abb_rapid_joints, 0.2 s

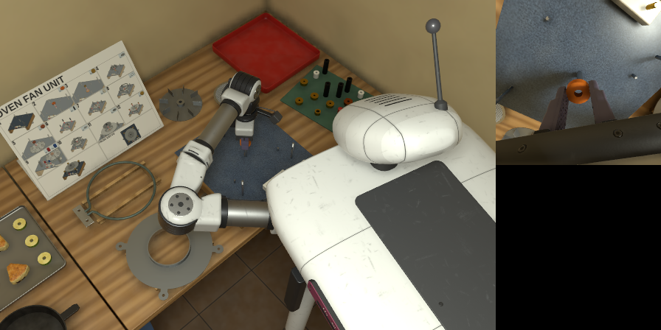R joints -74 98 77 128 76 94 64, 603 54 136, 1 0 -100, -87 50 -1, 29. Torso joints 641. Base. Camera -189 450 1311, 50 -26 -83, -45 -89 0
MoveAbsJ [-73.9,98.3,77.3,128.0,75.9,94.4,64.2], vmax, fine, tool0;
g_MoveTo 29.4;
Set_torso [641.1];
Set_base [0.0,0.0,0.0];

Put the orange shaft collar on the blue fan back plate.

MoveAbsJ [-74.2,97.9,77.9,128.6,76.5,94.0,64.1], vmax, fine, tool0;
g_MoveTo 0.1;
Set_base [-0.2,0.1,0.0];
